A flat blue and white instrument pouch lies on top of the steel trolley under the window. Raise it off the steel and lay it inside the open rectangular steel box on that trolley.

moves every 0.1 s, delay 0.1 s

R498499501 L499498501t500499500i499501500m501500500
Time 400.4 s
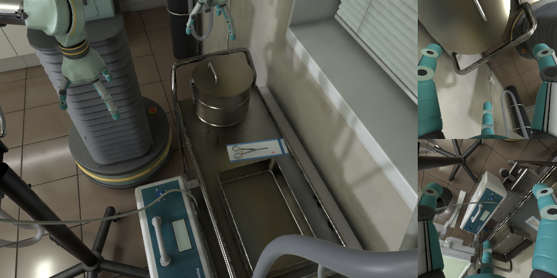C554 R428651394500600500596500529142t500418647i571541647m429541647e361599415 L505655478500600500404500471142t500582647i571459647m429459647e497569543

L498497501501499498500t500491500i492505500m508505500e501500496
L498495502503498495500t500488500i490506500m510506500e501499494
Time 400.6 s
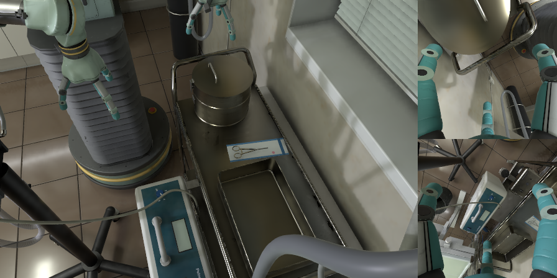C554 R428651394500600500596500529142t500418647i571541647m429541647e361599415 L505655478500600500404500471142t500579647i569461647m431460647e497569543

L498493503506496490500t500489500i490505500m510506500e499496489
L499490503508494485500t500492500i491505500m509505500e498493482
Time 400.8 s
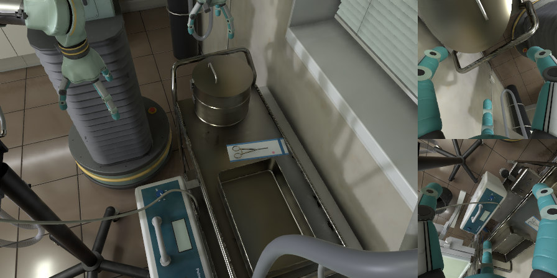C554 R428651394500600500596500529142t500418647i571541647m429541647e361599415 L505654478505600503405506469125t500571647i561465647m439465647e497568542

L499488503511492481500t500494500i490505500m510506500e495490474
L498486503513491479500t500495500i490506500m510506500e493488467
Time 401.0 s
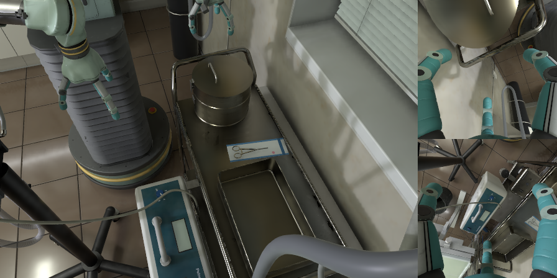C554 R428651394500600500596500529142t500418647i571541647m429541647e361599415 L505653478512599508407514466117t500567647i557467647m443467647e497568540

R499499501 L498486504514490479500t500495500i491505500m509505500e492488461
L499485504515491479500t500493500i496502500m504502500e491489458
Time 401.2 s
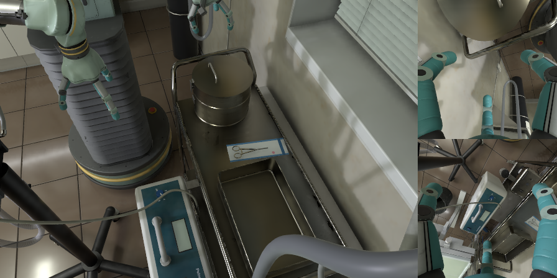C554 R428651394500600500596500529142t500418647i571541647m429541647e361599415 L505650479527594519413533462103t500563647i550471647m450471647e495564532

L499486504515492481500t500492500i497502500m503502500e491490457
L499488504514493483500t500499500i499501500m501501500e491493458
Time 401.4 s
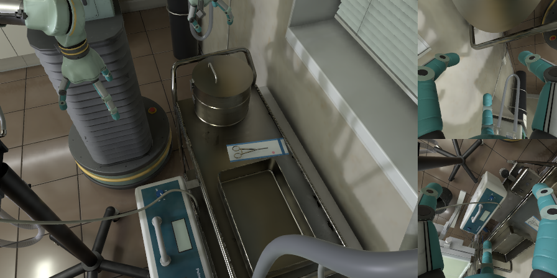C554 R428651394500600500596500529142t500418647i571541647m429541647e361599415 L506648480535590527418543462098t500560647i548472647m452472647e494563529

L499490503512494486500t500495500i487508499m513507499e492495464
L499492503509495489500t500499500i499501500m501500500e494498471
